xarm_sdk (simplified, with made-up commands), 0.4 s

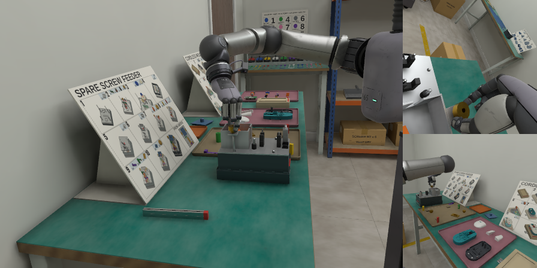R 491 44 144, 0 0 -100, -18 98 0, 13, tips 13 21 105, 12 56 106, 5 37 62, -8 33 55. Base. Camera 614 802 369, -6 -95 -30, -99 8 -6
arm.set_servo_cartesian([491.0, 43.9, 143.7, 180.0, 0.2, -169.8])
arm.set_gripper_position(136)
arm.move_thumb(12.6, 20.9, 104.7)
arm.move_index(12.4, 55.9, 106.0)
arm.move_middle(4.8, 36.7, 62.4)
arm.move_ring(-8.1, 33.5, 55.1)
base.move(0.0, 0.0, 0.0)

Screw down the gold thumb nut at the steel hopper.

arm.set_servo_cartesian([491.2, 43.5, 143.3, 180.4, 0.3, -180.3])
arm.set_gripper_position(0)
arm.move_thumb(14.6, 39.1, 99.6)
arm.move_index(15.4, 37.6, 99.8)
arm.move_middle(4.9, 36.9, 57.2)
arm.move_ring(-8.1, 33.5, 51.8)
